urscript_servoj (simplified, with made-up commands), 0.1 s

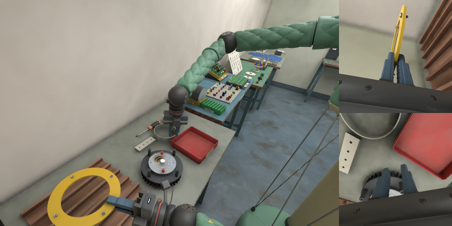R joints 73 35 -99 91 -105 71 -36, 791 -129 111, 0 0 -100, -99 -12 0, 22. L joints 49 45 -79 85 -58 -36 36, 964 273 173, 98 -19 -1, -1 0 -100, 7. Torso joints 885. Base. Camera 840 552 658, -2 -85 -53, -100 -3 9
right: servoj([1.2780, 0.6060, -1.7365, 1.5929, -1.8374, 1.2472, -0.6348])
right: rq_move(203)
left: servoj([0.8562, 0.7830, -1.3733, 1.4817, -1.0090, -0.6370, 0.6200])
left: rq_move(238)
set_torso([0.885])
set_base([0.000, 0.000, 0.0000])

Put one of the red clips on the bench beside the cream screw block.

right: servoj([1.2861, 0.5151, -1.7418, 1.5394, -1.8257, 1.2569, -0.5993])
right: rq_move(196)
left: servoj([0.8539, 0.7836, -1.3705, 1.4836, -1.0216, -0.6422, 0.6281])
left: rq_move(255)
set_base([0.000, 0.000, 0.0005])
